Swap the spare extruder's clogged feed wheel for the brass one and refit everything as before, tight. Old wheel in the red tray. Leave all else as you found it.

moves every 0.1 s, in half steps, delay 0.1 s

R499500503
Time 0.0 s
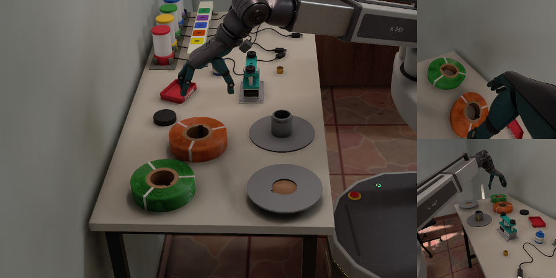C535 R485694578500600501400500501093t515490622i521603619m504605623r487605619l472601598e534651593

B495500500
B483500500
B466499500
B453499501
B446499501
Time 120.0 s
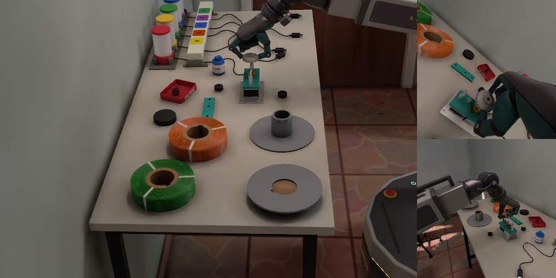C535 R516714652500600499400500508018t517520606i517575605m507532570r492529564l483531557e568669653

R498508501
hold
hold
hold
R501502502
R500506504
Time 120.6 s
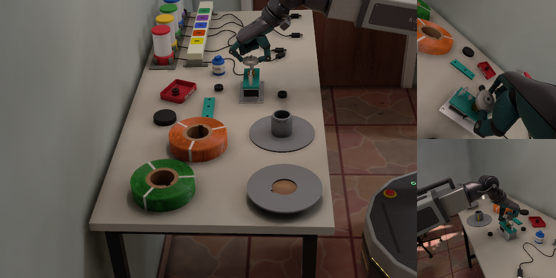C535 R516716652500600500400500509018t517520606i517575605m507532570r492529564l483531557e568671653

R500508504
R499508503
hold
R498504501
R498504501
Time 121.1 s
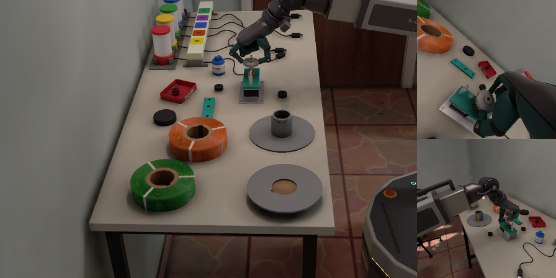C535 R516718653500600500400500509018t517520606i517575605m507532570r492529564l483531557e568672653

R499506503
hold
R498504501
R498506501
R498510501
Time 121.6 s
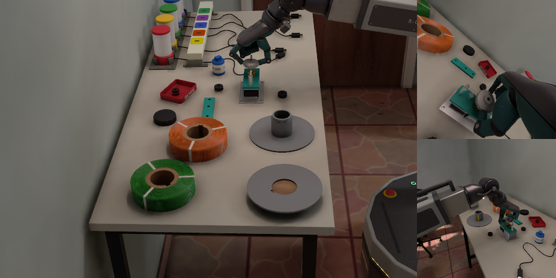C535 R516718653500600500400500509018t517520606i517575605m507532570r492529564l483531557e568673653

R498514501
R498516501
R498516501
R498516501
R498518501
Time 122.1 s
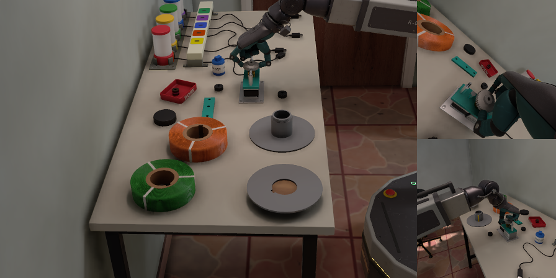C535 R516721653500600500400500509018t517520606i517575605m507532570r492529564l483531557e568675653

R498518501
R498518501
R498518501
R498516501
R498502501
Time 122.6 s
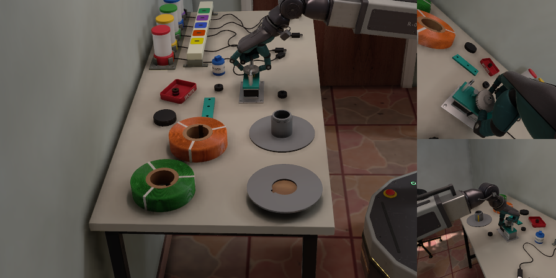C535 R516724653500600500400500509018t517520606i517575605m507532570r492529564l483531556e569677653

hold
Rt500510497r500500499
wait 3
Rt500509497i501492498
Rt500504498i500496499
R499502503500498500500t500499500i501500500r499500500l500500499
Ri500501500r499500500l500500499
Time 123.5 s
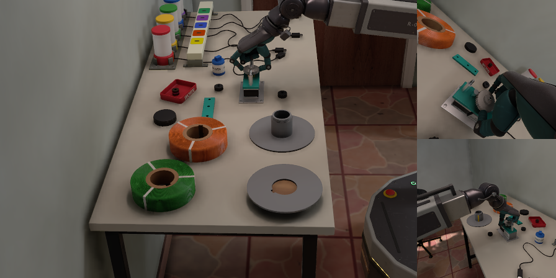C535 R516724653500600500400500509019t516520606i517575605m507532570r492529564l483531556e569677653

R499500503500500500500t500499501r501500500l500500501
Rt500499501i500501500r501500500l500500501
R498498501t500498501i500501500
R498490501t498493503i498505504m500500502r499500501l501500502
R498480501t500501499i500500501m500504517r499502514l500502514
R493466498t500505498i500496499m500504516r499502513l500501513
R484456491t500500499i500500498l500502510
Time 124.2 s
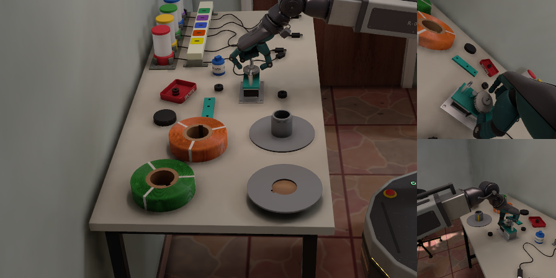C535 R516721653500600501400500508026t516515608i516580607m507533575r492529568l482531561e569675653

R464456477t500501499i500499499l500501504
R444466465
R430482454
R422500450m500500501
R422518450
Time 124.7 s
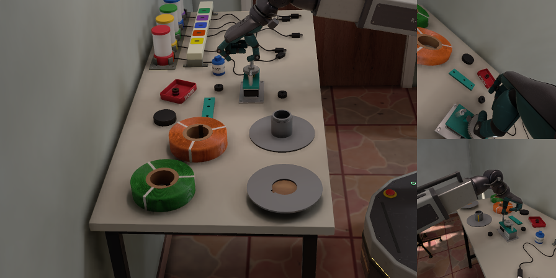C535 R505712646500600501400500508022t516519606i516577605m507536586r491531578l482532570e558667647

R424532451498502501500
R433550457
R442562464
R461568476
R476564487
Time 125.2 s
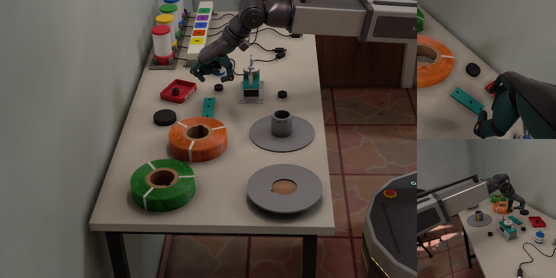C535 R487722633501600500400501509022t516519606i516577605m507536587r491531578l482532570e539675636

R490548495
R497530499
R500514500
hold
hold
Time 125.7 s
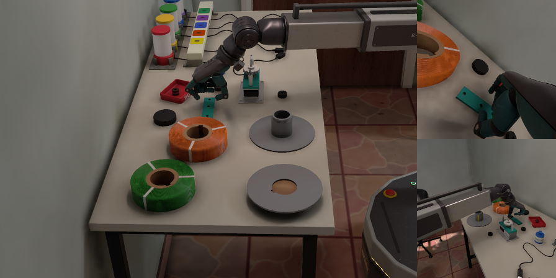C535 R484733631500600500400500509022t516519606i516577605m507536587r491531578l482532570e537684635

hold
R500508500500498500500
R500520500500496500500
R498532501500496500500
R498536501500496500500
R498532501
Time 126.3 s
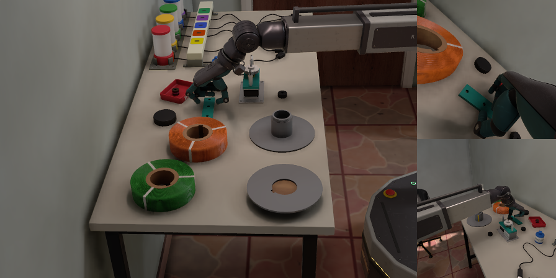C535 R484737631500600500400500507022t516519606i516577605m507536587r491531578l482532570e537688635

R501520502
R501508502
Rt501503499i501496500
Rt501506498i501493500
Rt501509499i501490500
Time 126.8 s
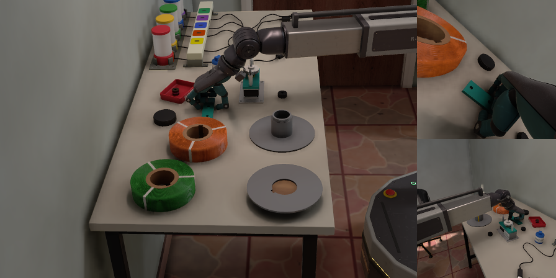C535 R484741631500600500400500506021t516520605i517576605m507536587r491531578l482532570e537691635

Rt501504500i500499500
R500506500t500503499i500497499m500500498r500500498l501500499
Rt501504498i501494498m500498496r500499496l501499496
Rt500505498i501493498m500498496l502499496
Rt501506498i501493498m500498496r500499496l502499496
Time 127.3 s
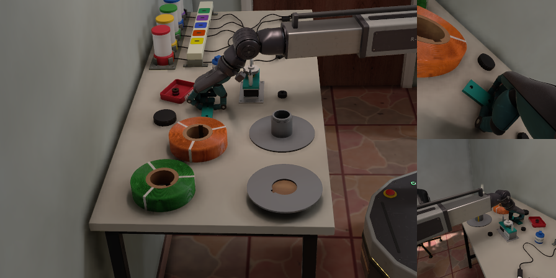C535 R484741631500600500400500506011t517527603i517570604m507535584r491531576l482532568e537691635

Rt501507498i501493499m500498496r500499496l502500496
Rm500498496r500499496l501499496
Rm500499496r500499496l501499496
R500500500i501493498m500499496r500499496l500499496
R500492500m500499496r500499496
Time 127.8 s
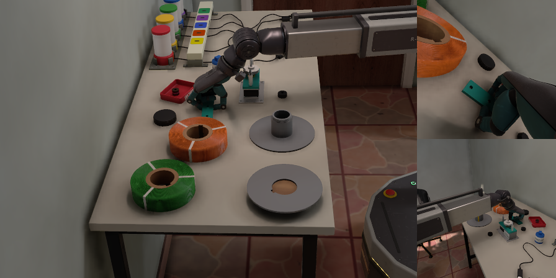C535 R484741631500600500400500506009t517527604i517570604m507532578r492529571l484530561e537691635

R501472502t501508497i501492498m500499496r500499496
R506448504m500500496r500500496l500501499
R517430513
R532420522500502500500
R545420530m500501498r500500497l501500499
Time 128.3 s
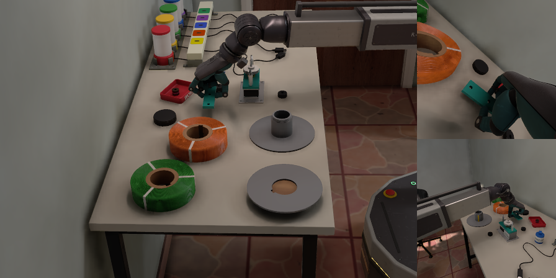C535 R486729632500600500400500506008t518527604i517569605m507532572r492529566l483531558e538683636

R556428537
R565438544
R572446546499502498500
R575458547
R576472549
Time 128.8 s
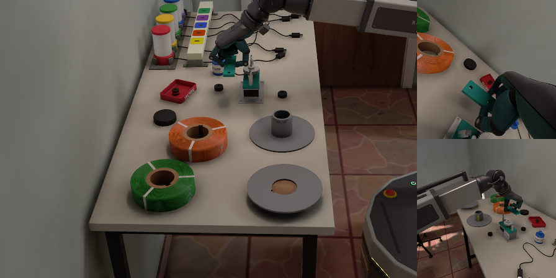C535 R503712642500600500400500508009t518527604i517569605m507533571r492528565l484531556e553668644

R565488544
R549504533
R528516519
R512522510500502500500
R501518504
